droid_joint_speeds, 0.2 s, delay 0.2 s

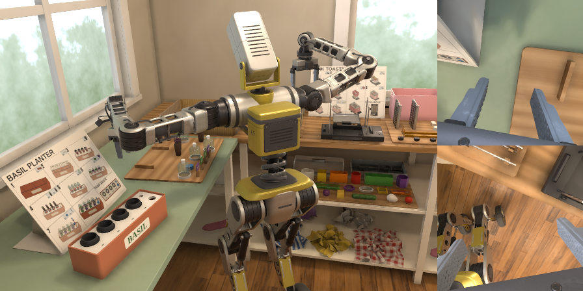R joints 2 106 32 119 -58 110 -141, 281 -350 1116, 0 0 -100, 0 -100 0, 110. L joints 91 111 -83 112 93 -98 53, 248 520 960, -1 0 -100, 78 -63 -1, 52. Torso joints 373. Base. Camera -1264 641 1583, 87 -31 -39, -35 -93 -6

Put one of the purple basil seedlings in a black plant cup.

[-0.01, 0.00, 0.00, 0.00, 0.00, 0.00, 0.00, 0.00, -0.09, -0.75, 0.08, -0.30, 0.00, 0.00, 0.51, 0.55, 0.000, 0.000, 0.000, 0.00]
